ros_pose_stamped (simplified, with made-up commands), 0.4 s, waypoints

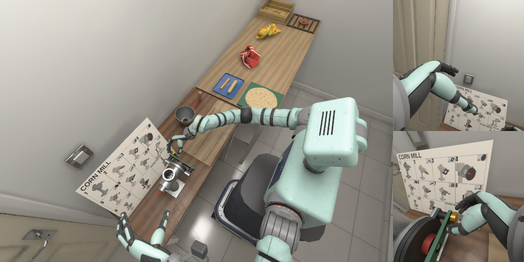R 529 150 174, -16 77 -62, 97 0 -26, 40, tips 12 13 105, 17 66 105, 3 66 105. L 370 419 515, 61 -61 -50, -77 -60 -22, 81, tips 13 10 103, 18 -89 104, 3 -89 105. Base. Camera 244 391 982, 27 -43 -86, -85 -53 0
right_pose: {position: {x: 0.5294, y: 0.1503, z: 0.1736}, orientation: {x: -0.676, y: -0.596, z: -0.214, w: 0.378}}
right_gripper: {position: 0.0401}
right_thumb: {thumb_x: 0.0120, thumb_y: 0.0129, thumb_z: 0.1046}
right_index: {index_x: 0.0174, index_y: 0.0657, index_z: 0.1052}
right_middle: {middle_x: 0.0034, middle_y: 0.0655, middle_z: 0.1049}
left_pose: {position: {x: 0.3699, y: 0.4190, z: 0.5151}, orientation: {x: 0.751, y: -0.430, z: 0.483, w: 0.131}}
left_gripper: {position: 0.0806}
left_thumb: {thumb_x: 0.0127, thumb_y: 0.0103, thumb_z: 0.1033}
left_index: {index_x: 0.0178, index_y: -0.0890, index_z: 0.1043}
left_middle: {middle_x: 0.0034, middle_y: -0.0895, middle_z: 0.1053}
base: {forward: 0.0000, left: 0.0000, turn_left: 0.000}

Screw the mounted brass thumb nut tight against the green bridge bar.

right_pose: {position: {x: 0.5278, y: 0.1503, z: 0.1730}, orientation: {x: -0.607, y: -0.668, z: -0.367, w: 0.227}}
right_gripper: {position: 0.0384}
right_thumb: {thumb_x: 0.0126, thumb_y: 0.0136, thumb_z: 0.1046}
right_index: {index_x: 0.0173, index_y: 0.0652, index_z: 0.1052}
right_middle: {middle_x: 0.0033, middle_y: 0.0652, middle_z: 0.1049}
left_pose: {position: {x: 0.3696, y: 0.4185, z: 0.5154}, orientation: {x: 0.752, y: -0.431, z: 0.483, w: 0.130}}
base: {forward: 0.0000, left: 0.0001, turn_left: 0.000}
